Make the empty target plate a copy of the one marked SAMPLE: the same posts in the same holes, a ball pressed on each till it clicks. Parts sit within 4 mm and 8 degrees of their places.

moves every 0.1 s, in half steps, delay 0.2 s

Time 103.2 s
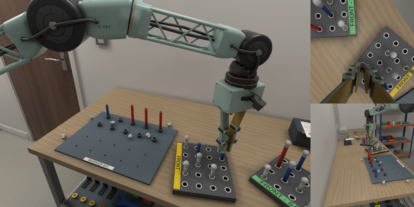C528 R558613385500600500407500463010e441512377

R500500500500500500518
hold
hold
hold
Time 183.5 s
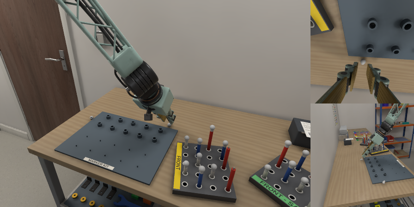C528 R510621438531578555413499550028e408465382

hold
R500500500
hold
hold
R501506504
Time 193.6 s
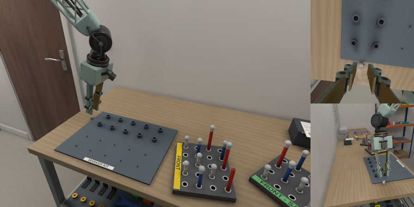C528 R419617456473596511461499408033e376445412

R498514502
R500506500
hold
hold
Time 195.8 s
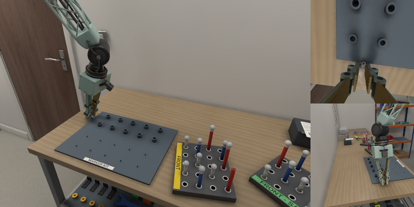C528 R416628458471595512461500408016e381450416

R500474492
R502476474
R502486451
R502494433
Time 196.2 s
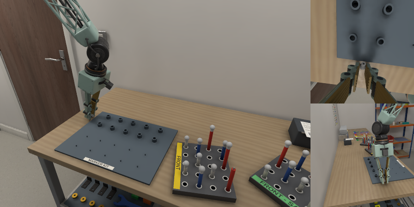C528 R416625457472595512461500408016e379448414

R502498423
R501502429
R500504441
R501508459
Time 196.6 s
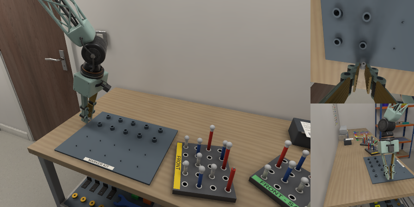C528 R416623443472595514460501408016e379445405

R502512474
R501512488
R501508496
R500504500
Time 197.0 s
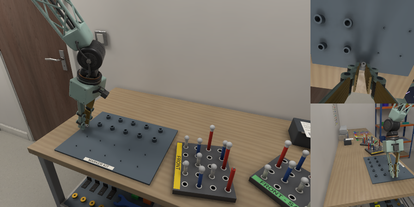C528 R416625433471595513461500408016e381445400

hold
hold
R500500500500500500526
hold
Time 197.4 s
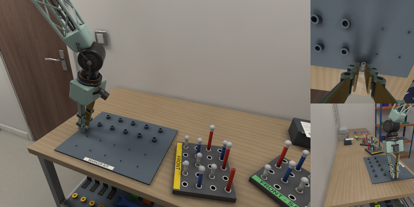C528 R416626433471595512461500408016e381446401

hold
hold
hold
hold
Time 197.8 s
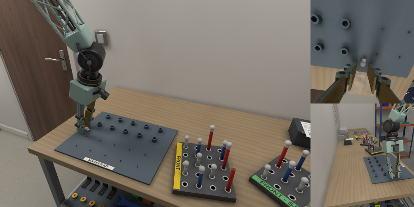C528 R416626433471595512461500408042e381446401

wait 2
R500484500500492500486
R500468500498484502500
R500472500495472503500
R500490500493460503500
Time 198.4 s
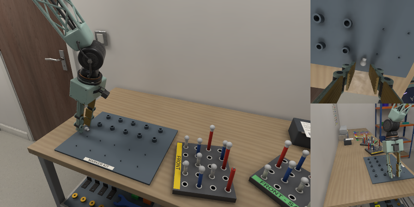C528 R416623433471595511465500406042e380445401

R500500500491454504500
R498498500491454504500
R500498500491452504500
R498496500489448506500
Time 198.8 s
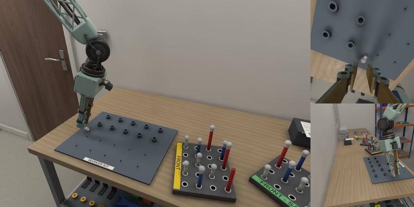C528 R416620433468595495498494400028e379446407

R500498500489444506500
R500498500489444504500
R500498500489444504500
R500498500489444504500
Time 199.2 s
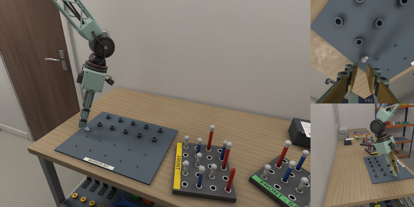C528 R416620432470592476539488409028e378449417

R500498500489444504500
R498496500489444504500
R498498502489442504500
R498498500489444502500
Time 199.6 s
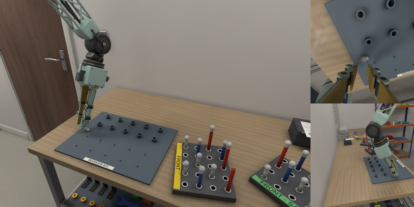C528 R416619432481589459574485434028e374450426

R498498502489444502500
R500496502489444504500
R500496502489444504500
R498498502489444502500
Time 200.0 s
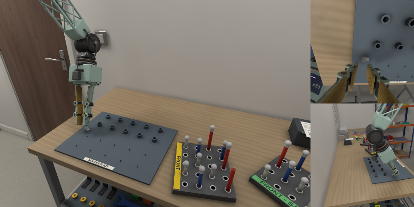C528 R416618433499585448595484473028e367449433

R496498501489444502500
R498496502491444504500
R498496502491444504500
R497498503491444504500
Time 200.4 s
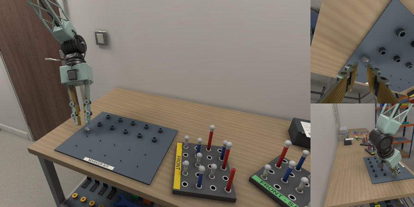C528 R416618433518582445598486511028e360447436

R497498503491446502500
R498498502493448503500
R497498503493450505500
R497498503493452505500
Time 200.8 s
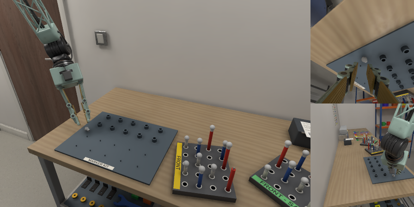C528 R415618433540579453583492556028e351443437

R495498503493456503500
R493498503495460503500
R492504507495470503500
R491506506498482502500
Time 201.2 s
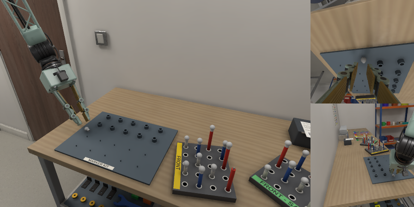C528 R414617434552578464558498581028e346440434

R497510503500492502500
R503510497500498500500
R505510497
hold
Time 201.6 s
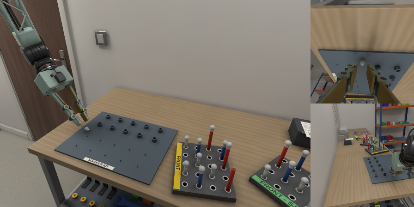C528 R413619435554578468551500586028e346440435

hold
hold
R505508497
R512516492
R516520491
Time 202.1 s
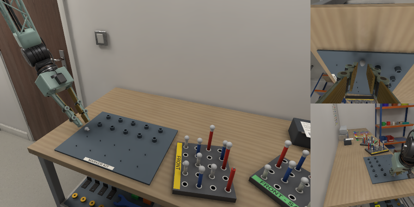C528 R414620435554578468551500586028e348441436

R514518491
R511516494
R507512495
R505506497
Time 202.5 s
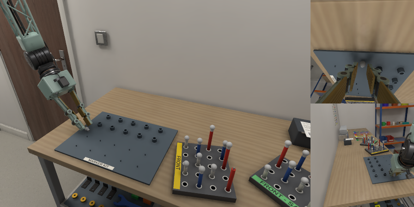C528 R416623433554578468551500586028e352444437

R502502498500498500472
hold
R500500500
hold
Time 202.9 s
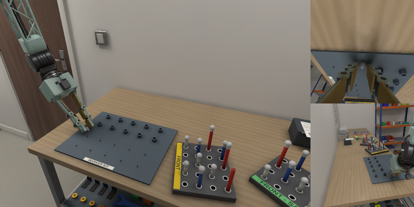C528 R418625432554578468551500586026e354445438

hold
hold
R500496500
R505478497502502500500
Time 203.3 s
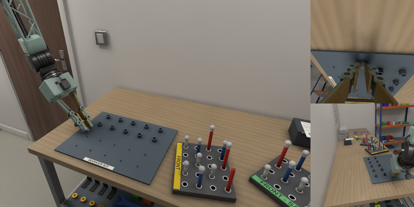C528 R418625432554578468551500586016e354445438

R514456491
R538450475507506506500
R561456462515510507500
R574466452519514508500
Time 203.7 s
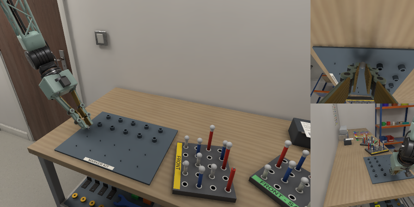C528 R419620431554578468551499586016e351441433

R572474452519514506500
R571478454517514506500
R573480454517514506500
R576482453519514506500
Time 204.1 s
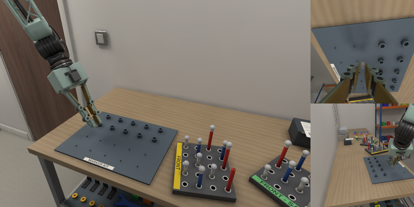C528 R436612421544586475561492579016e355434409

R571484454519514506500
R564486458519514506500
R557486463517512506500
R555488465517512506500
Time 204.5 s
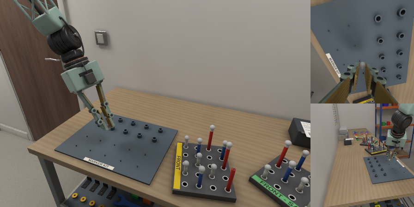C528 R450609412536591482569487571016e360434399

R552488466517514506500
R555490465517514506500
R557490463517512506500
R564488460521514509500
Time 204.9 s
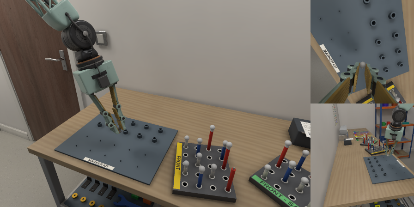C528 R463606403528596493578482560016e367435388

R566488459523516509500
R573486454525518509500
R585484445529520510500
R600482435534524513500
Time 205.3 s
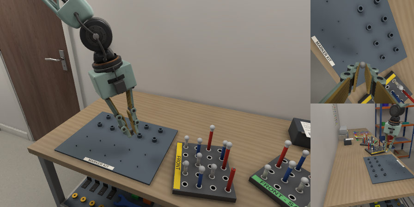C528 R476604395521598503585480549016e374438380

R608482433536526514500
R608482433536526514500
R608480433536526512500
R609482431538528512500
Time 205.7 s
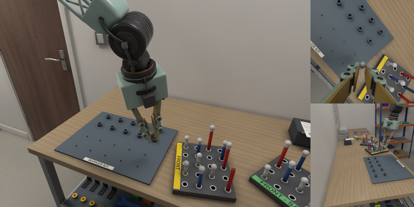C528 R499599380511596525595483526016e396452361

R606482433536528512500
R606484433535526509500
R602486436531522507500
R597492439527520506500
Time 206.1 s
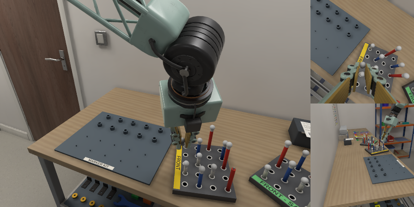C528 R523594365506588546600492503016e414473344

R591500446523518505500
R585508449518514504500
R566520461514510501500
R540530476
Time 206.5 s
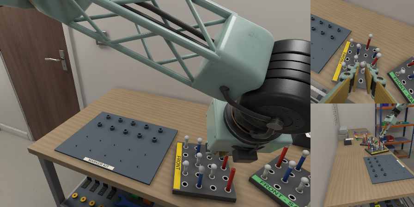C528 R544592352507580559599499490016e429498330

R521528490
R507522497500504498500
R500514502
hold
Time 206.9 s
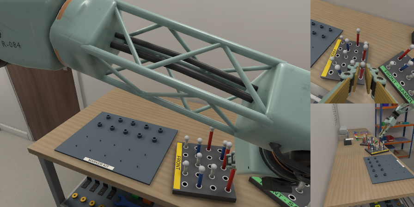C528 R552596347508577564599500487016e434508326

hold
hold
R502502500
R502504500494500501500
